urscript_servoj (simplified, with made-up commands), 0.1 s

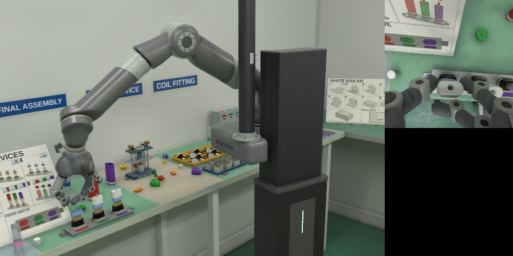R joints -92 52 -6 77 -32 57 158, 161 677 910, 30 6 -95, 28 -96 3, 32, tips 0 -29 176, 30 115 165, 0 27 179, -30 -14 157. Torso joints 796. Base. Camera -1099 910 1434, 86 -46 -24, -48 -88 -3
servoj([-1.6107, 0.9089, -0.1043, 1.3430, -0.5641, 0.9871, 2.7607])
rq_move(201)
set_thumb([0.000, -0.029, 0.176])
set_index([0.030, 0.115, 0.165])
set_middle([0.000, 0.027, 0.179])
set_ring([-0.030, -0.014, 0.157])
set_torso([0.796])
set_base([0.000, 0.000, 0.0000])

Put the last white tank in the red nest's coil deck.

servoj([-1.4982, 0.9164, -0.0157, 1.2898, -0.4841, 1.0530, 2.6146])
rq_move(202)
set_index([0.030, 0.115, 0.164])
set_middle([0.000, 0.026, 0.179])
set_ring([-0.030, -0.015, 0.155])
set_base([0.000, 0.000, 0.0004])
